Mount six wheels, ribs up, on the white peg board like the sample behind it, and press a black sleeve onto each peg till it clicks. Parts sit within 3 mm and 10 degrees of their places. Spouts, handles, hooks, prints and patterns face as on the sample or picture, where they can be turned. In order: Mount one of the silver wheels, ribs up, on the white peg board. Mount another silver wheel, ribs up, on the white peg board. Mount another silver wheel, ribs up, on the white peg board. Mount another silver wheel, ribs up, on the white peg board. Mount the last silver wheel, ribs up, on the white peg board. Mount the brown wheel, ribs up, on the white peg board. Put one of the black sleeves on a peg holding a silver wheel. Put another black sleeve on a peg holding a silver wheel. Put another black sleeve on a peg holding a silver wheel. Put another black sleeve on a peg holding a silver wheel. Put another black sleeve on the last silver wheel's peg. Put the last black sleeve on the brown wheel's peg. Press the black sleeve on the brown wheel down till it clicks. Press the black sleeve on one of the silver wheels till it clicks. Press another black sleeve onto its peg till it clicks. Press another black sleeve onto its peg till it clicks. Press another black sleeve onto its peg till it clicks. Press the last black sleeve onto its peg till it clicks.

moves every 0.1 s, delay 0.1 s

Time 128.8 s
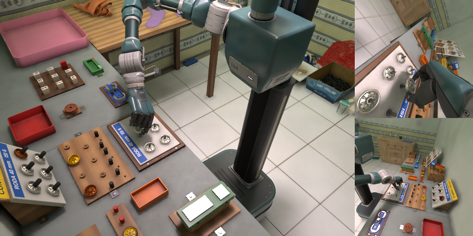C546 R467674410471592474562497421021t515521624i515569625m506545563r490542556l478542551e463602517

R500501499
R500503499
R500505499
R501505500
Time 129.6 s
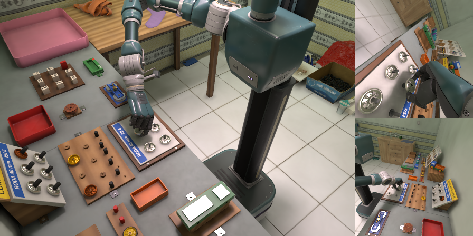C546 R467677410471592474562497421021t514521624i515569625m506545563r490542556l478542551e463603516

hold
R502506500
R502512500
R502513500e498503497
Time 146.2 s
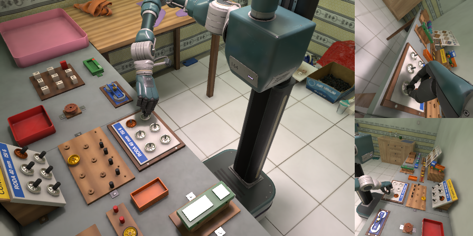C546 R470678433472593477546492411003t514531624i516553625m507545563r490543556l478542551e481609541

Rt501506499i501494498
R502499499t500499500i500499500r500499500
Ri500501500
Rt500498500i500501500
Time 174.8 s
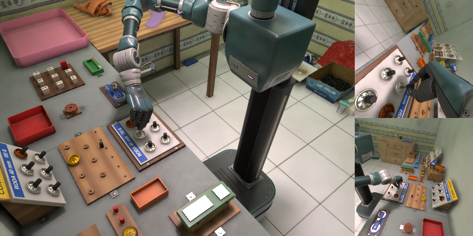C546 R467672411477593471565492424002t515533624i516555625m506545563r490543556l478542550e464605519

R501505500
R502505500
R502504499
hold
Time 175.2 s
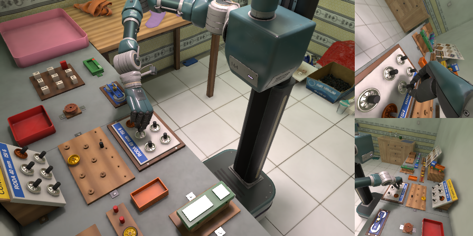C546 R467674411477593471565492424002t515533624i516555625m506545563r490543556l478542550e464606519

R501501500
hold
hold
R502503499t503514496i502488496
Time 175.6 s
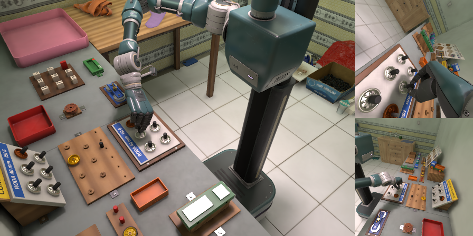C546 R467675411477593471565492424002t515533624i516555625m506545563r490543556l478542550e464606519

R502507500
R501507500
R501505500
hold
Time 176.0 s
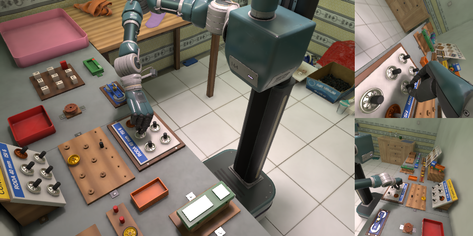C546 R467677411477593471565492424001t515534624i516556626m506545563r490543556l478542550e464607518

hold
hold
Rt501506498i501493498
Rt500500499i500499500
R502499499t500499500i500501500
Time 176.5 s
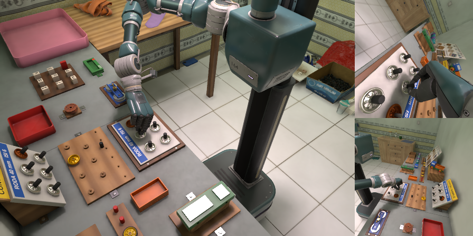C546 R467678411477593471565492424002t515534624i516556626m506545563r490543556l478542550e464607518

Rt500499500i500502500
Rt500498500i500502499
R501499500t500498500i499503500
R501496500t500492500i499510500m500499504r500499504l500499503
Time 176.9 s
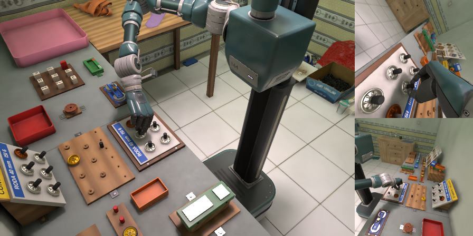C546 R467678411477593471565492424005t515531624i516558626m506545563r490543556l478542550e464607518

R501492500t500489500i499514500
R502486499t501492500i500511499m500499508r500498507l501498506
R500481499t500497500m500500505l501499503
R491477495499503500500i500501500m500501504r500501503l501498503e501490501
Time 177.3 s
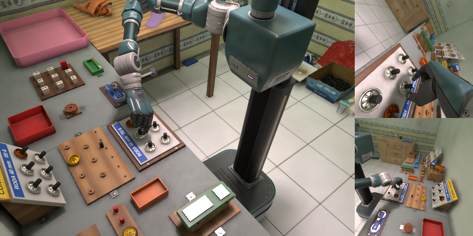C546 R467675411477593471565492424021t515522624i515571626m506544567r490541560l478540554e464606519

R480479492500507500500m500500504r500500502l501499503
R465487485500510500500r500500502
R453497481500511500500m500500502
R448507479500511500500m500500501r500499501l500500501
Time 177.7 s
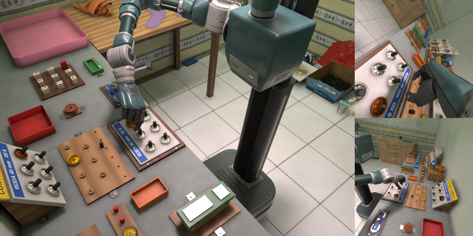C546 R459667408475593473559492419021t515522624i515572626m506544573r490541565l479539558e463603517

R449512480500511501500r500499501
R461516484500510501500
R473517489500509501500
R488512495500506501500
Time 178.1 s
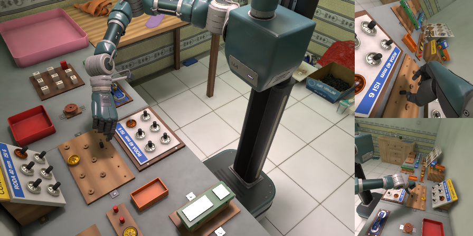C546 R439671400472593477546492411021t515522624i515572626m506544574r490540566l479539559e459605507

hold
hold
hold
R500506500t500503500i500497500
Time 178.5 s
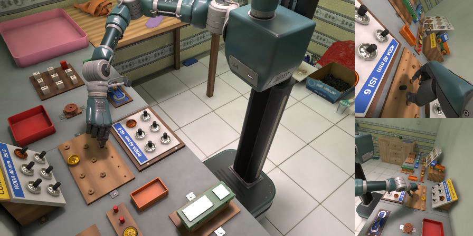C546 R435674399470593478541492409021t515522624i515572626m506544574r490540566l479539559e458606505

R500513501t500505500i500495500
R501515501501500500500t500505500i500495500
R501512500t500505500i500494500
R501509500t500504500i500494500
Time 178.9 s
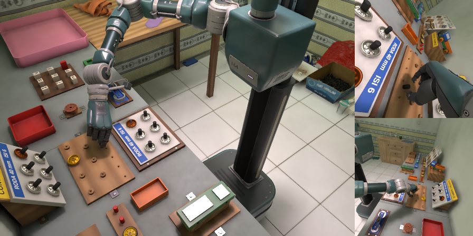C546 R435678399470593479541492409015t515526624i515568626m507544574r490540566l479539559e458608504

R501507500t500504500i500494500
R501503500t500504500i500494500
Rt500504500i501494500
Rt500504500i501494500
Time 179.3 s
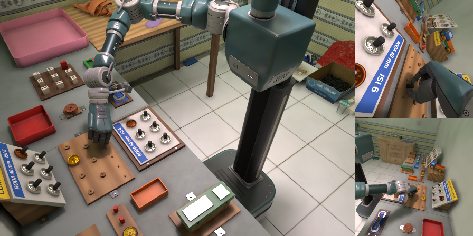C546 R434682399470593479541493409007t515531624i515561626m506544574r490540566l479539559e458609504

Rt500505500i501494500
Rt500502499i500496499
Rt501507498i501492497m500500498r500500499l500501499
Rt501512496i502488495m500500497r500500497l501500497
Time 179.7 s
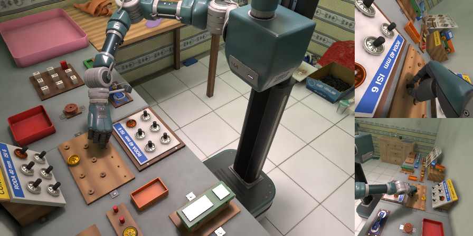C546 R434681399470593479541493409002t515533625i516557627m506544574r490540566l479539559e458609504

R502497500t502514495i502488495m500500497l501500497
R502493500t502515495i502488495m500500497r500500497l501501497
R502488499t502514496m500500497r500500497l501500497
R502484500i502487495m500500497r500500497l500500498
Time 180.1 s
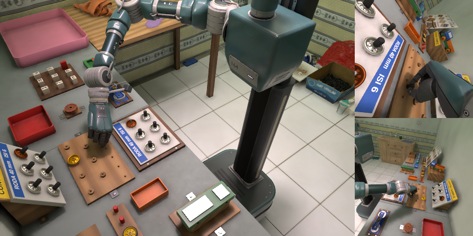C546 R435681399470593479541493409001t515534624i516556625m507544571r490540563l479539556e458608504

R507478506m500500497r500500497l500500498
R514475515500499500500
R526477527500498500500m500500497r500501497l500501498e513489531
R535483536500497500500e519492540
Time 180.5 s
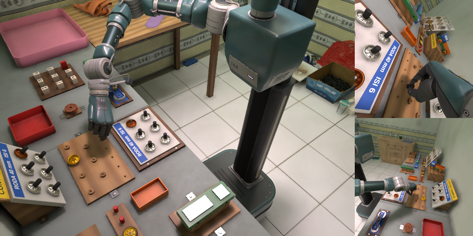C546 R437673402470593479542493409001t515534624i516555625m507544567r490540559l479540553e459605509

R539491542m500500497e524498545
R539498541500498500500r499501499l500501499e527505545
R532506534500498500500e524508536
R524511524m500501499r500501499l500501499e518508525
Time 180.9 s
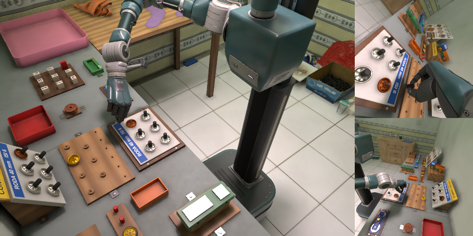C546 R451668418470593478544493411001t515534624i516555625m507544564r490541557l479541552e469603526

R513508512501499499500
hold
Rr499502499
hold
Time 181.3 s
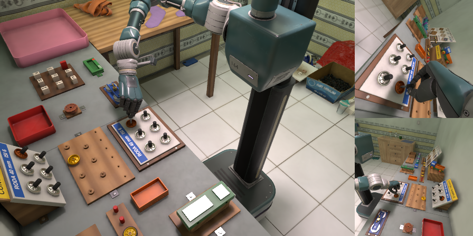C546 R457671425471593477546493411001t515534624i516555625m507545563r490542556l478541551e473605532

hold
R502502500
R502505500
R501506500
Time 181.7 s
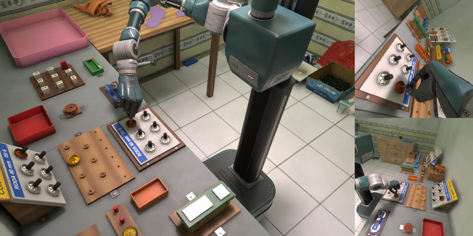C546 R457672425471593478546493411001t515534624i516555625m507545563r489543556l478542551e473605532

R501505499
R501504499
R502504500
hold
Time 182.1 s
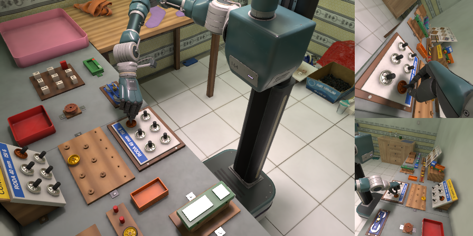C546 R457674425471593478546493411001t515534624i516556625m507545563r489543556l478542551e473606532

R502501500
hold
hold
R501503499
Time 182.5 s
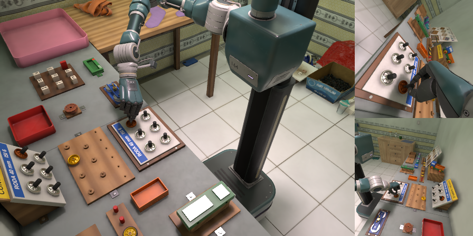C546 R457675425471593478546493411001t515534624i516556625m507545563r489543556l478542551e473606532

R501507500
R502507500
R502505500
hold
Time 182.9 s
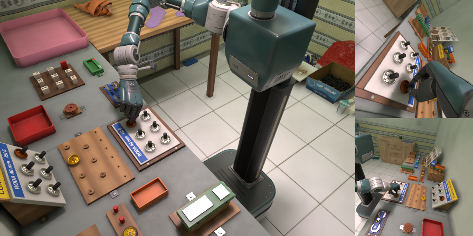C546 R457677425471593478546493411001t515534624i516556625m507545563r489543556l478542551e472606531

hold
Rt503513496i502487496
hold
Rt503510497i502490497
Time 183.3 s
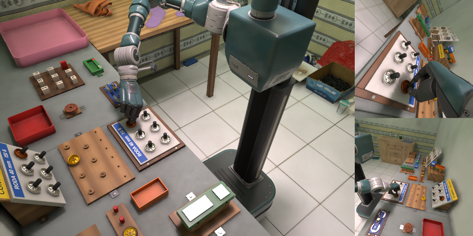C546 R457678425471593478546493411001t515534624i516556626m507545563r489543556l478542551e472607531

Rt501503499i501496498
R501499499t499499500i500500499
Rt499498500i499501499
Rt500498500i500501500
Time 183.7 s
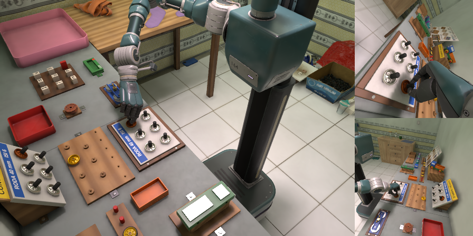C546 R457678425471593478546493411003t515533624i516557626m507545563r489543556l478542551e472607531

Rt500498500i500502500
R502498500t500495500i499507500m500500502r500499501l500499501
R502496500t500492500i499511500m500501504
R502492500t500494500m500499506r500498506l501498505
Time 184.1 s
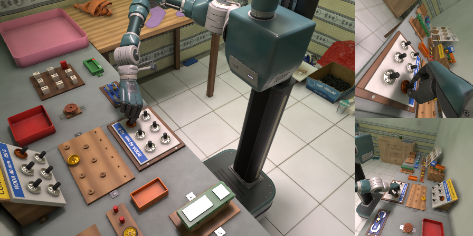C546 R457677425471593478546493411010t514529624i516562625m507545564r490543556l478541551e472607531

R501486499t501497500m500499503r500499504l501499504
R501480499m500498505
R501475499r501498504l500500502
R502474500m499499504
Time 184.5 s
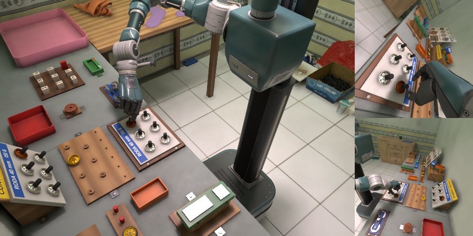C546 R457671425471593478546493411017t515524624i515569626m507543570r490541561l478540555e473606532

R502482500r500499503l500500502
Rm500500502r500500502
R501499499l500500502
Rm500501501r500501501
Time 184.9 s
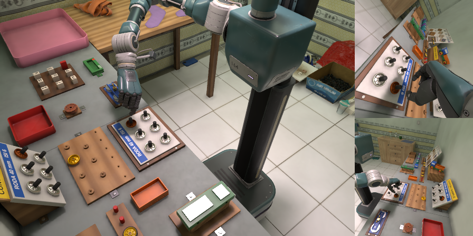C546 R457665425471593478546493411017t515524624i515570626m506543573r490539565l478540558e474605534

hold
Rt515506500i500511500m499502504r500500502
Rt539524493i501536496m498511532r499499516l501498505
Rt549543478i504556485m497554551r496525548l497506528
